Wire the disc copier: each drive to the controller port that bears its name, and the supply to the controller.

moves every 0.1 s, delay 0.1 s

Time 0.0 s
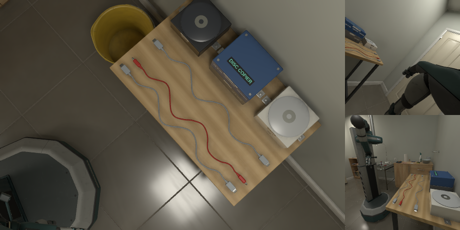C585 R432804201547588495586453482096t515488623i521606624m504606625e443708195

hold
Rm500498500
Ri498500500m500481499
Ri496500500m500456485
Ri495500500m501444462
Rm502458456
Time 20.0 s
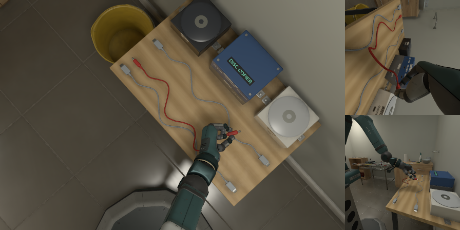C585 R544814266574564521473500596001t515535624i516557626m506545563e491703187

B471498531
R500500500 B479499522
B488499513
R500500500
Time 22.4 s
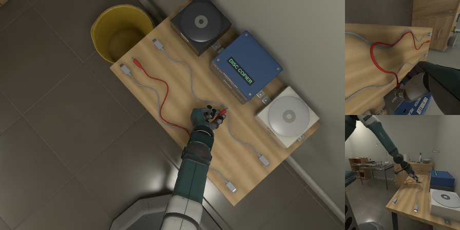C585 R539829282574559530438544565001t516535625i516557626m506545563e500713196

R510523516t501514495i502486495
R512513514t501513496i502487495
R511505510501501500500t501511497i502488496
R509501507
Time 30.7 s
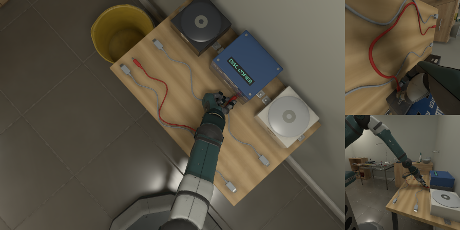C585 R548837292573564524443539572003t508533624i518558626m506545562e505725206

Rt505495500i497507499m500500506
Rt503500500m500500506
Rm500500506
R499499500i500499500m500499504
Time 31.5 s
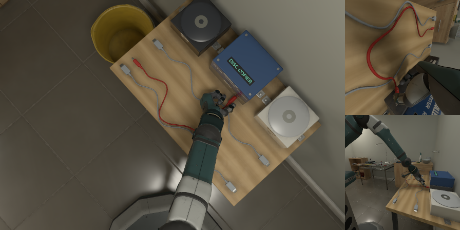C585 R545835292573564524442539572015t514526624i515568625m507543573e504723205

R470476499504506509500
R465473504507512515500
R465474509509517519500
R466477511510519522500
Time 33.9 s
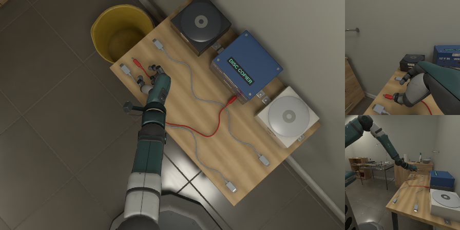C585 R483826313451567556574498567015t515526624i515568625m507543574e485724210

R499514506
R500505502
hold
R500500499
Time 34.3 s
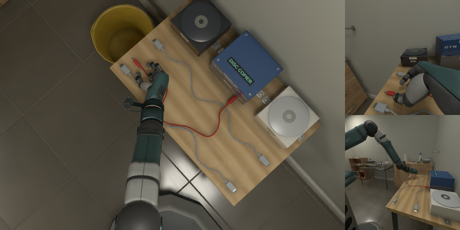C585 R482833316450564558576500566015t515526624i515568625m507543574e485731214

hold
hold
R496503505500499500500
R492507511
R490512514499498500500
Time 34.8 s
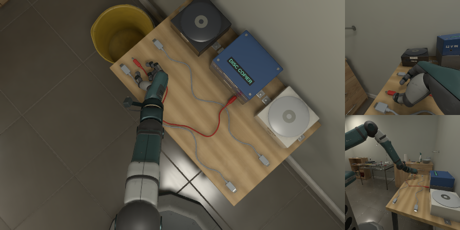C585 R481834318449564558575500566015t515526624i515568625m507543574e485731215

R491513512
R494512508500499500500
R497510504
R499507502
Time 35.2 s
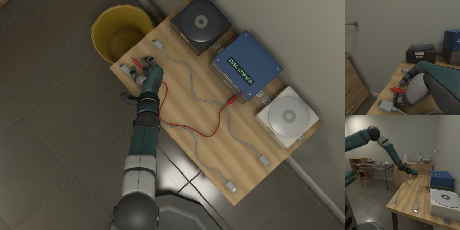C585 R478839322448564556574500568015t515526624i515568625m507543574e483737218

R500505501
R500503501
hold
R500501500t500505499i501495499
Rt501514497i502486497m500500497
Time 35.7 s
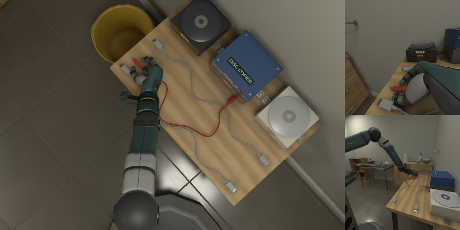C585 R478841323448564556574500568015t516526624i516568625m507543574e483739219

Rt501522493i503479493
Rt501519494i502482494m500500497
Rt500512496i501489496m500500497
Rt500504499i500495499m500500497
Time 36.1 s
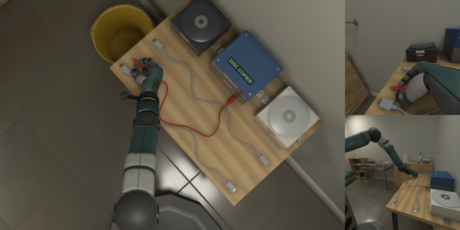C585 R478841323448564556574501568000t516536622i517557623m507543571e483739219

R500499500t500502500i500498500m500500497
R500494500m500500497
R500487499t500505500i500495499m500500497
R502480496i501494498m500500497
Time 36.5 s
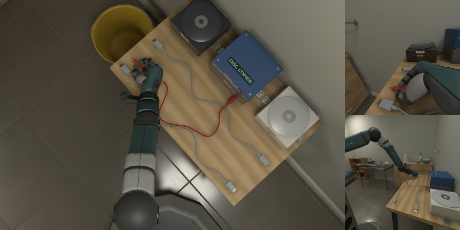C585 R478840323448564556574500568001t516535623i516558624m507544567e483739219

R506478490500501500500m500500497
R514477479500502500500t501507498i501493498
R521478468500504500500m500501498
R524482462500504500500t501509497i501493498
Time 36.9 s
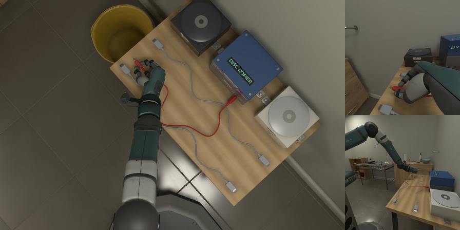C585 R481831318449564557575500566001t516535624i516558624m507544564e484730214

R525486460500505500500t501511497i502490497
R526488460500505500500t501513496i502488496
R526488460500506500500t501515495i502485495
R526488460499506500500t502517494i503483493
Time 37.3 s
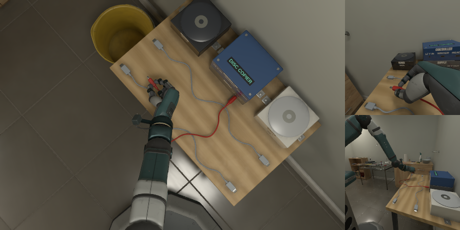C585 R492825302454564561580500561000t516536623i516558624m507545563e489719204

R526488459499506500500t502519493i503481492
R527488459500507500500t502519492
R527488459500507500500t502520492i504480491
R526488460500507500500
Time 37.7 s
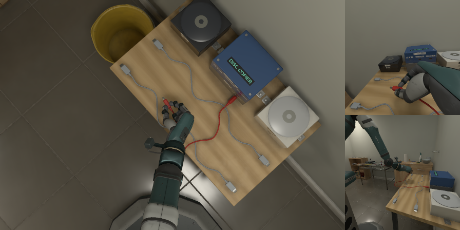C585 R503819284459564565585500553000t516536623i516557624m507545563e492710194

R526488461500507500500
R521490467499506500500
R516493477499505500500
R509497488
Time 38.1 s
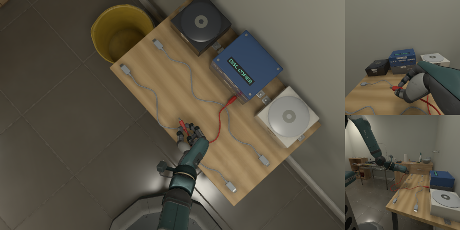C585 R513814269466564569590500544000t516536623i516557624m507545563e494703183

Rt501514495i502486495
Rt501508498i501492498
hold
hold
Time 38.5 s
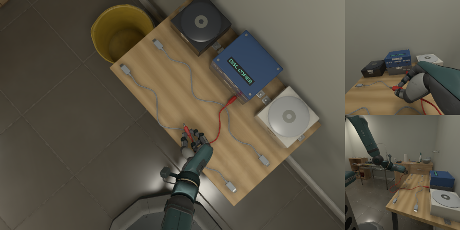C585 R515814266468565569591500542000t516536624i516558625m507545563e495702181

Ri502491497 B502500498
B506500494
B513500487
B521500480
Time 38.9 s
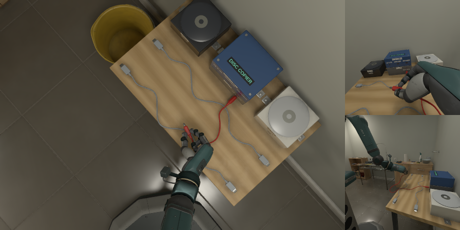C585 R515814266468565569591500541001t516536624i516558625m507545563e494702182

R500500500 B529499473
B536499467
B542499461
B548498456
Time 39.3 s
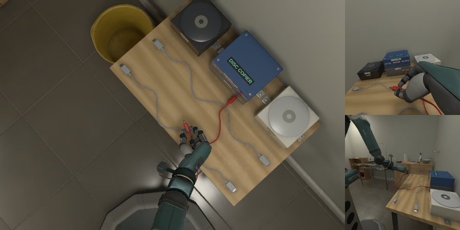C585 R515814268474565572594500534001t516536624i517558625m507545563e487702186

R500500500 B553498450
B558497447
B562497443
B566496439
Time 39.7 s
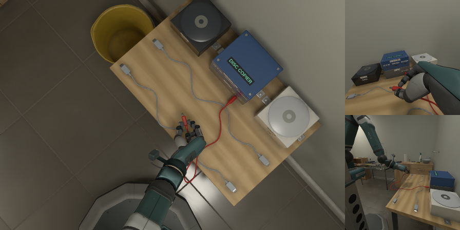C585 R513814273484565575598500521001t516536624i517558625m507545563e474702196

B569496436
R501500500 B571495434
B573495433
R500500500500500500500 B574495433
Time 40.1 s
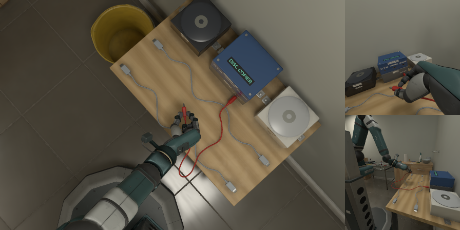C585 R513814280499565576600500501001t516536624i517558625m507545563e459702211

B574495434
B573495433
B572495435
B570496437
